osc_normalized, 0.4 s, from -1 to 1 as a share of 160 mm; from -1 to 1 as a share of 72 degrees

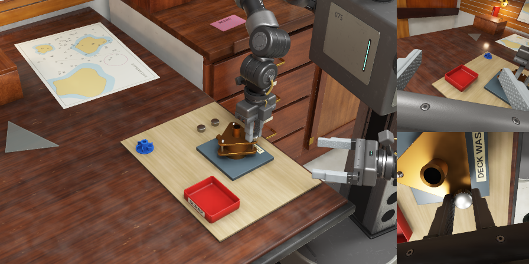R 464 49 99, 0 0 -100, -96 -27 0, 25. L 482 351 255, 74 -66 -11, -67 -74 -5, 110. Base. Camera 1146 1081 1065, -35 -71 -62, -90 44 1

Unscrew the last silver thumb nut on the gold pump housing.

[-0.002, -0.001, 0.001, 0.002, -0.006, 0.705, 0.71, 0.000, 0.000, 0.000, 0.000, 0.000, 0.000, -1.00, 0.000, 0.000, 0.000]
